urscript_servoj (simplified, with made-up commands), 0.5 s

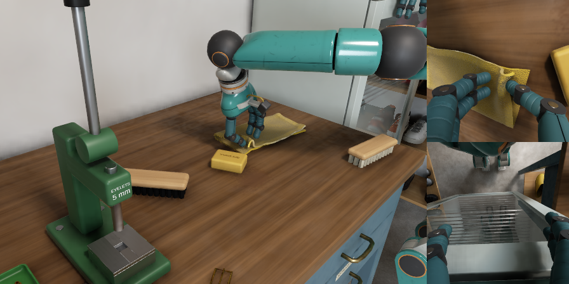R joints 169 43 -99 101 -33 82 171, 302 39 1163, 0 0 -100, 0 100 0, 126, tips 0 -75 146, 12 74 147, -12 74 147. L joints 50 99 -38 58 -56 93 65, 414 603 912, 1 -38 -92, 3 92 -38, 20, tips 0 20 146, 12 -18 147, -12 -18 147. Torso joints 419. Camera -63 1201 1293, 62 -63 -46, -70 -71 3
right: servoj([2.9523, 0.7526, -1.7263, 1.7659, -0.5782, 1.4269, 2.9854])
right: rq_move(0)
right: set_thumb([0.000, -0.075, 0.146])
right: set_index([0.012, 0.074, 0.147])
right: set_middle([-0.012, 0.074, 0.147])
left: servoj([0.8659, 1.7252, -0.6657, 1.0177, -0.9693, 1.6193, 1.1327])
left: rq_move(214)
left: set_thumb([0.000, 0.020, 0.146])
left: set_index([0.012, -0.018, 0.147])
left: set_middle([-0.012, -0.018, 0.147])
set_torso([0.419])

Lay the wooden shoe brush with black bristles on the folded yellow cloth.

left: servoj([1.0067, 1.7783, -0.6445, 0.9957, -1.1019, 1.7421, 1.1961])
left: rq_move(181)
left: set_thumb([0.000, 0.030, 0.146])
left: set_index([0.012, -0.029, 0.147])
left: set_middle([-0.012, -0.029, 0.147])
